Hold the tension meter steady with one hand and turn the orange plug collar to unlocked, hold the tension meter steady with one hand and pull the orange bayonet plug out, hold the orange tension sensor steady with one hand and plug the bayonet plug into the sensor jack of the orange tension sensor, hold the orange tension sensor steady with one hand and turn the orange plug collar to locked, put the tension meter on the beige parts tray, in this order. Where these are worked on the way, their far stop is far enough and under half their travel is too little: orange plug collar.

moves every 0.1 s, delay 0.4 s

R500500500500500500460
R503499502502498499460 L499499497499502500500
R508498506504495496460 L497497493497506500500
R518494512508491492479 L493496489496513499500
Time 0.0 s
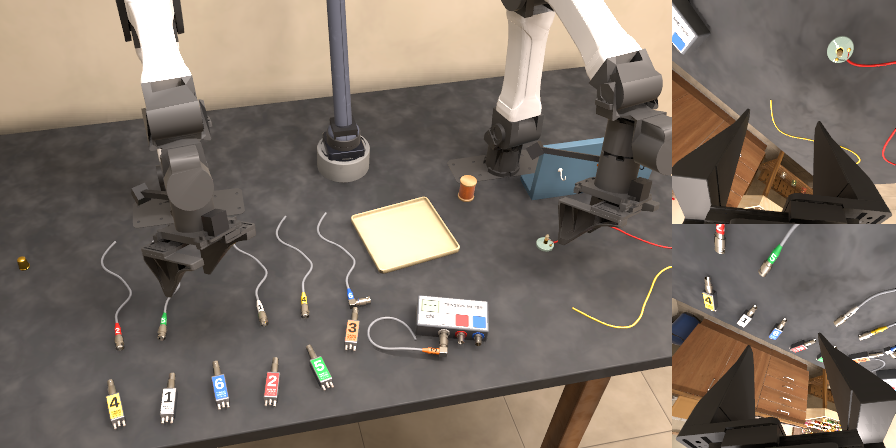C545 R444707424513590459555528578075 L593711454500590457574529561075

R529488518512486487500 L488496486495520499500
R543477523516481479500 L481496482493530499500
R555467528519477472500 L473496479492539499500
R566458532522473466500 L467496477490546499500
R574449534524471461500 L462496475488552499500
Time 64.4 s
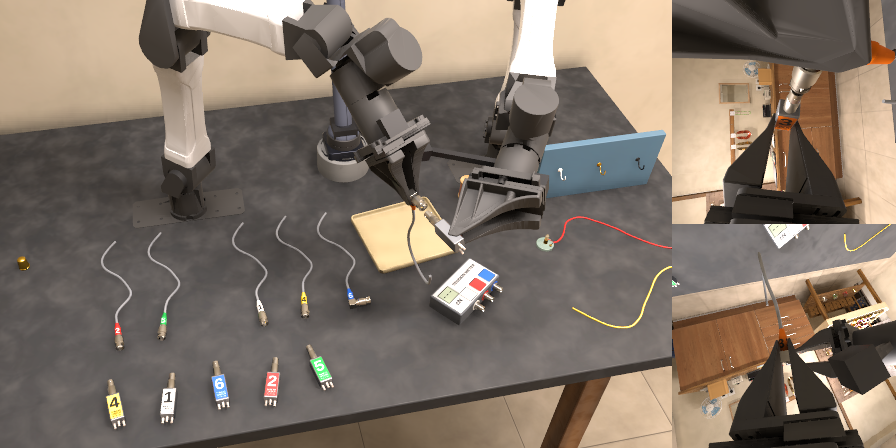C545 R525676436551566445583479552010 L534666418464509407516599503019

hold
hold
hold
hold
hold
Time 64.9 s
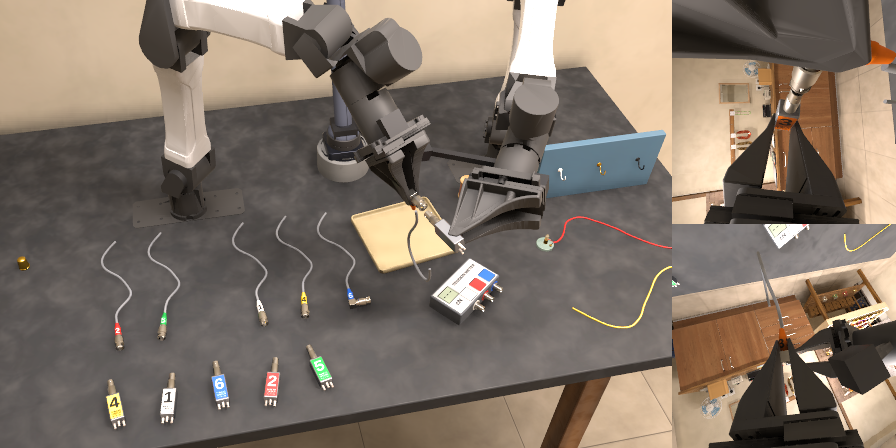C545 R525676436551566445583479552010 L534666418464509407516599503019

hold
hold
hold
hold
hold
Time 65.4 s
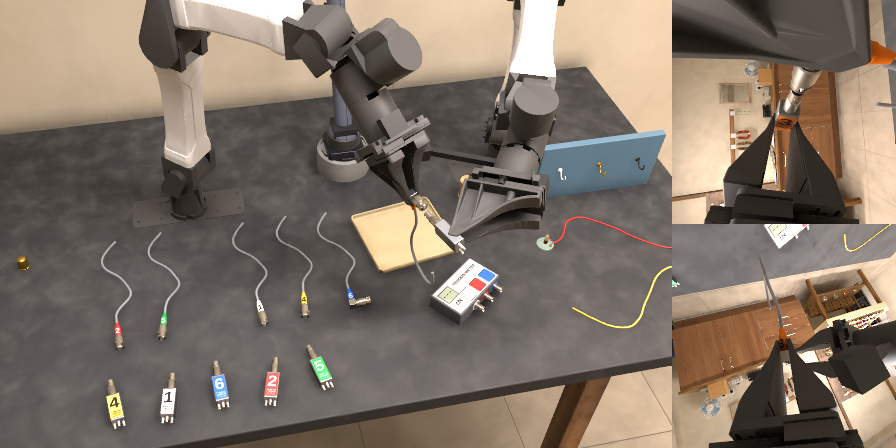C545 R525676436551566445583479552010 L534666418464509407516599503019

hold
hold
hold
hold
hold
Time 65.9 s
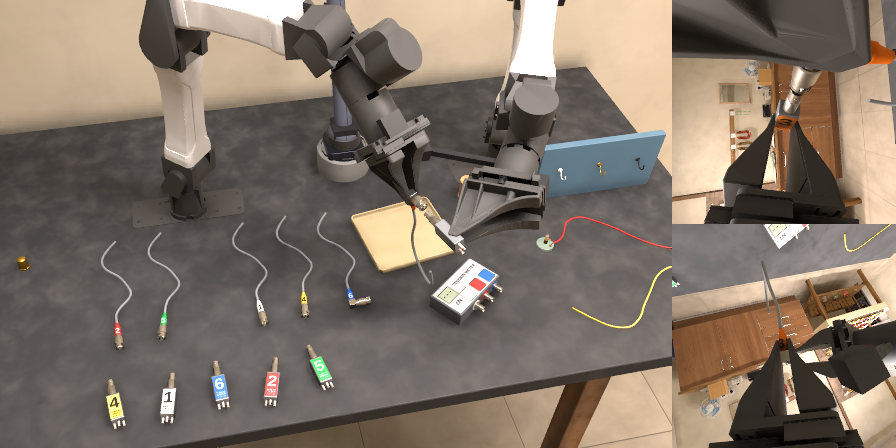C545 R525676436551566445583479552010 L534666418464509407516599503019

hold
hold
hold
hold
hold
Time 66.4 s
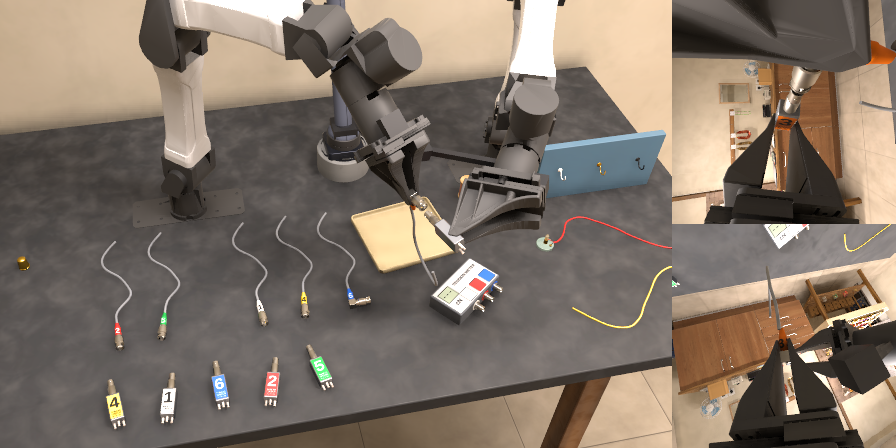C545 R525676436551566445583479552010 L534666418464509407516599503019

hold
hold
hold
hold
hold
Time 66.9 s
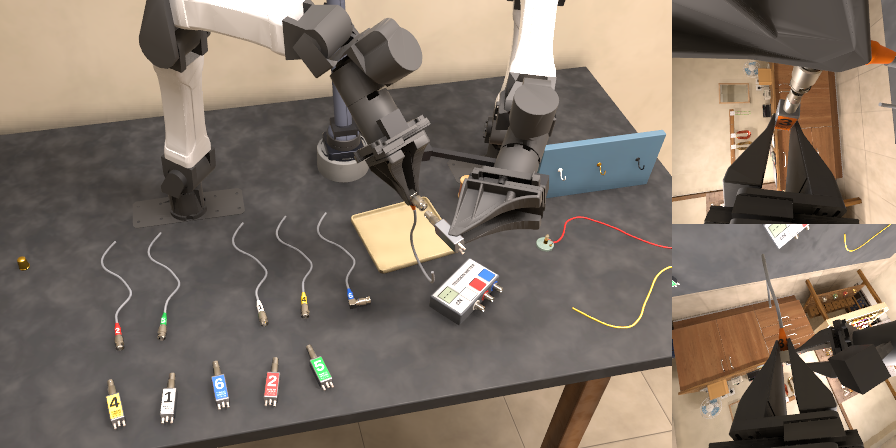C545 R525676436551566445583479552010 L534666418464509407516599503019

hold
hold
hold
hold
hold
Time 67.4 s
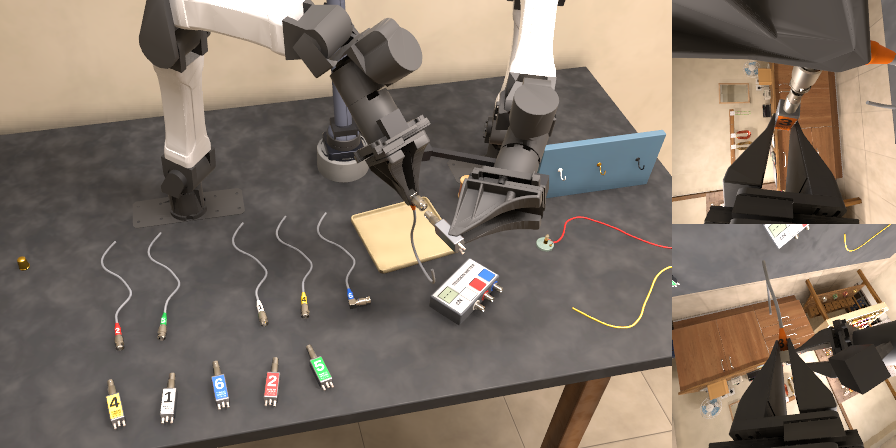C545 R525676436551566445583479552010 L534666418464509407516599503019

hold
hold
hold
hold
hold
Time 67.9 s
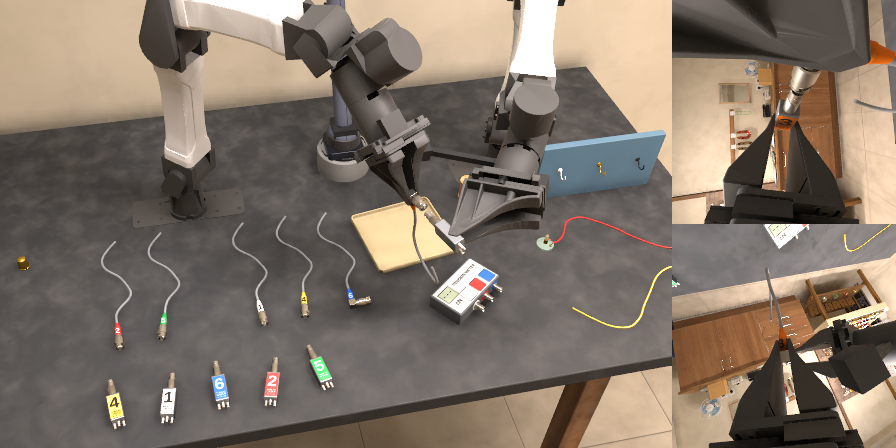C545 R525676436551566445583479552010 L534666418464509407516599503019

hold
hold
hold
hold
hold
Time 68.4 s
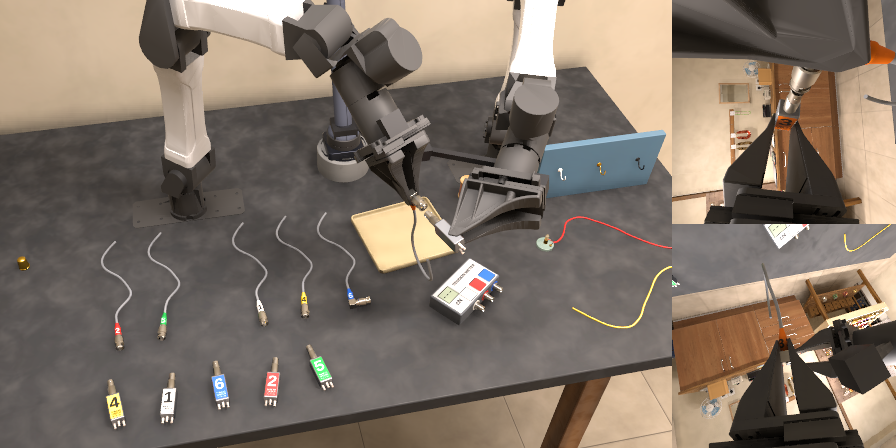C545 R525676436551566445583479552010 L534666418464509407516599503019

hold
hold
hold
hold
hold
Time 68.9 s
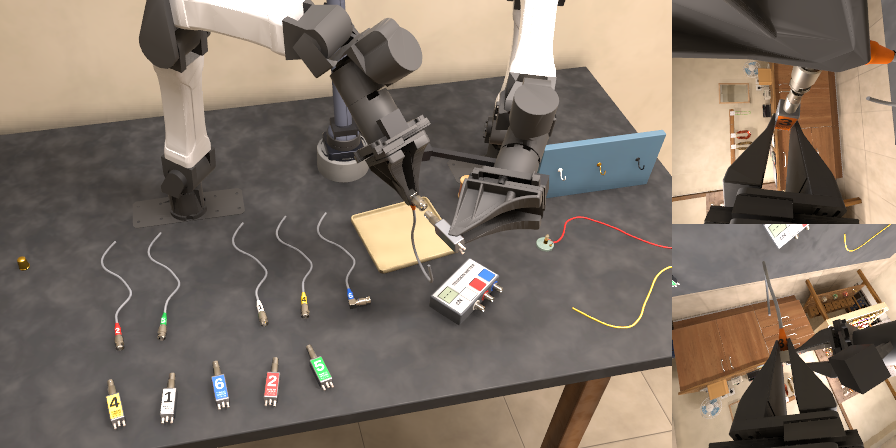C545 R525676436551566445583479552010 L534666418464509407516599503019

hold
hold
hold
hold
hold
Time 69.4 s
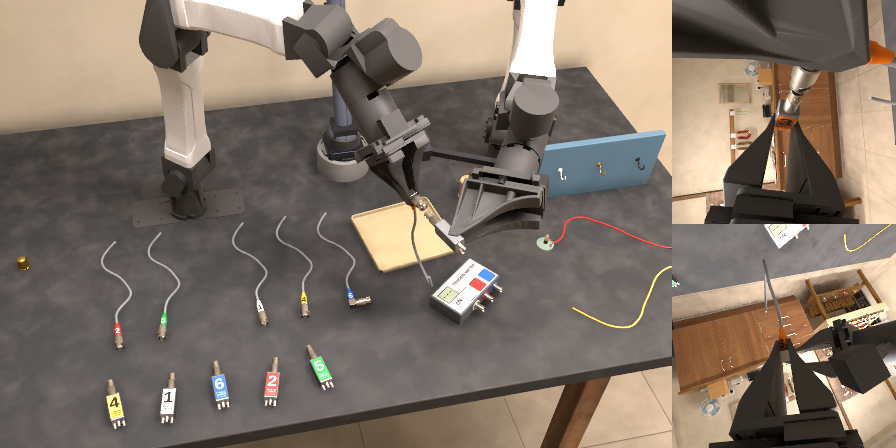C545 R525676436551566445583479552010 L534666418464509407516599503019

hold
hold
hold
hold
hold
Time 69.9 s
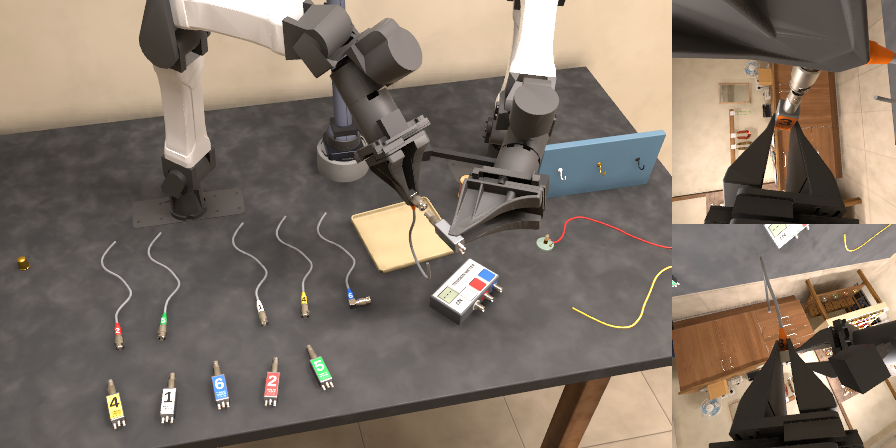C545 R525676436551566445583479552010 L534666418464509407516599503019

hold
hold
hold
hold
hold
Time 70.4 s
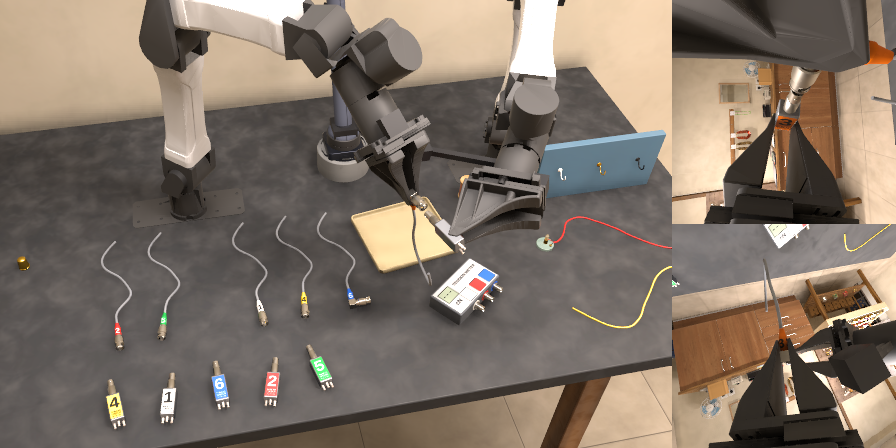C545 R525676436551566445583479552010 L534666418464509407516599503019

hold
hold
hold
hold
hold
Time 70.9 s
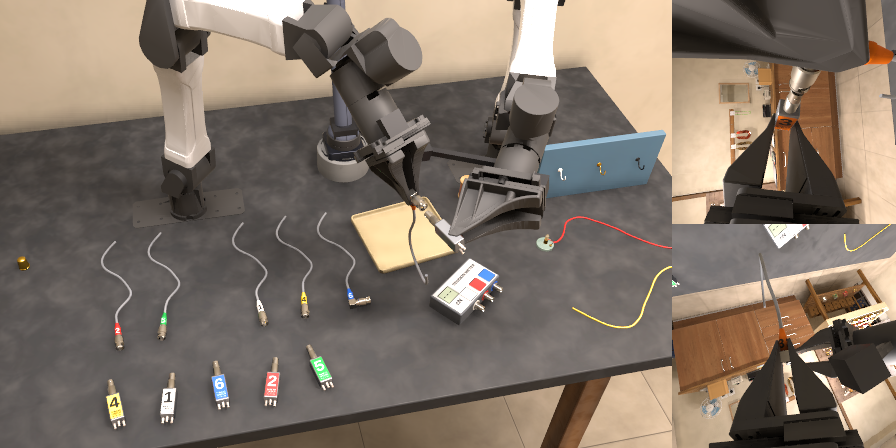C545 R525676436551566445583479552010 L534666418464509407516599503019

hold
hold
hold
hold
hold
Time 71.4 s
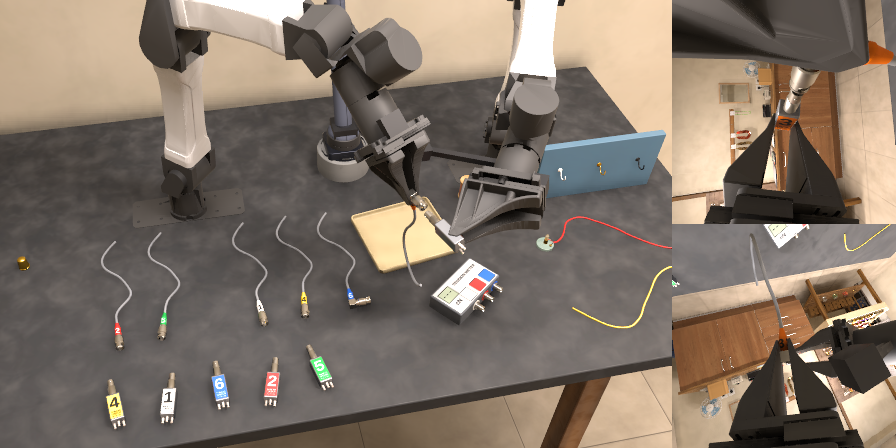C545 R525676436551566445583479552010 L534666418464509407516599503019

hold
hold
hold
hold
hold
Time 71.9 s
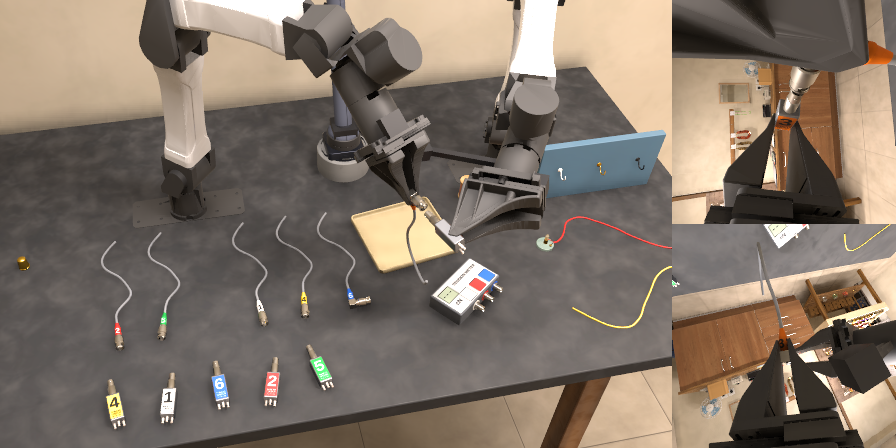C545 R525676436551566445583479552010 L534666418464509407516599503019

hold
hold
hold
hold
hold
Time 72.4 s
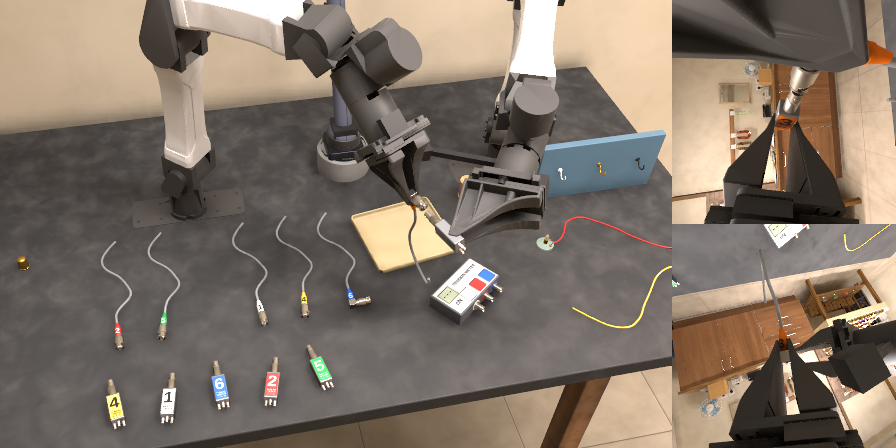C545 R525676436551566445583479552010 L534666418464509407516599503019

hold
hold
hold
hold
hold
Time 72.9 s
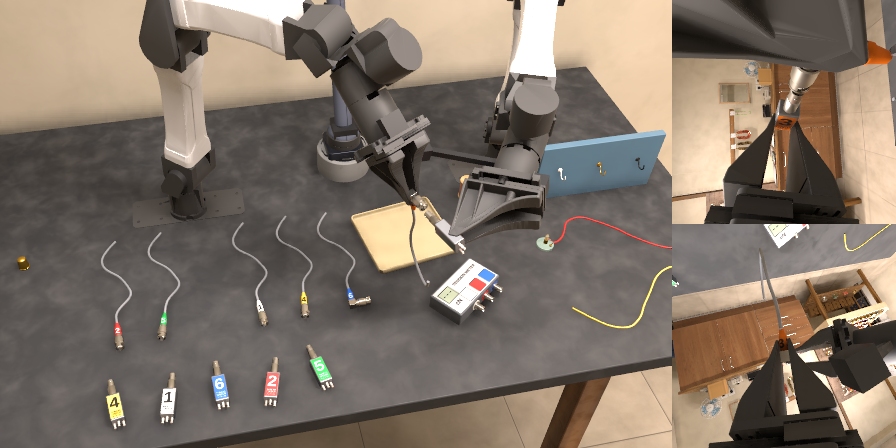C545 R525676436551566445583479552010 L535666418464509407516599503019

hold
hold
hold
hold
hold
